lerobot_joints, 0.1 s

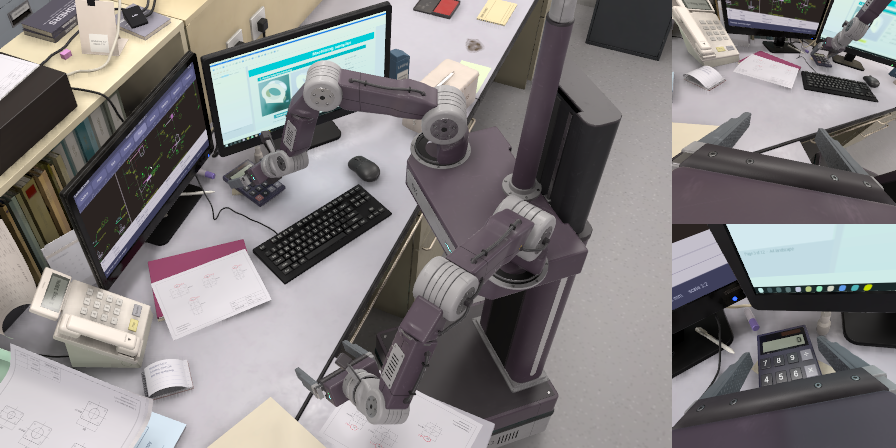R joints 24 69 98 49 -38 166, 489 -510 43, 34 -66 -67, -89 -46 0, 110. L joints 31 67 82 59 71 32, 491 196 129, 21 -82 -53, -97 -25 0, 110. Torso joints 618. Camera 714 1022 1522, -20 -64 -75, -95 32 -2
{"right_j1.pos": 23.9, "right_j2.pos": 69.1, "right_j3.pos": 97.5, "right_j4.pos": 48.6, "right_j5.pos": -38.3, "right_j6.pos": 166.3, "right_grip.pos": 100, "left_j1.pos": 30.8, "left_j2.pos": 66.8, "left_j3.pos": 81.8, "left_j4.pos": 59.3, "left_j5.pos": 70.7, "left_j6.pos": 32.2, "left_grip.pos": 100, "t1.pos": 617.9}

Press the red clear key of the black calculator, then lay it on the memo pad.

{"right_j1.pos": 21.3, "right_j2.pos": 61.9, "right_j3.pos": 106.4, "right_j4.pos": 50.3, "right_j5.pos": -39.8, "right_j6.pos": 167.6, "right_grip.pos": 100, "left_j1.pos": 30.8, "left_j2.pos": 66.8, "left_j3.pos": 81.8, "left_j4.pos": 59.3, "left_j5.pos": 70.7, "left_j6.pos": 32.1, "left_grip.pos": 100, "t1.pos": 618.0}
